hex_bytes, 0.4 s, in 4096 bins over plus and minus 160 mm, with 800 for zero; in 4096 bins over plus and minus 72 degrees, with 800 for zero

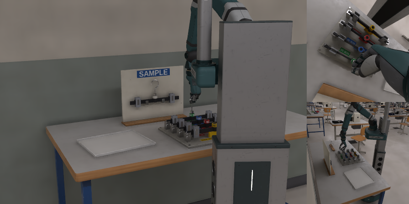R 200 440 1919, -14 80 59, 19 60 -78, 5, tips 15 34 125, 21 52 126, 4 56 126. Base. Camera 593, 0 23 97, 100 1 0

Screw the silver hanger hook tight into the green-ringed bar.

81F82E7EA800A29ADEFFF8148A77BF7F57877CA8017E07E3800800800
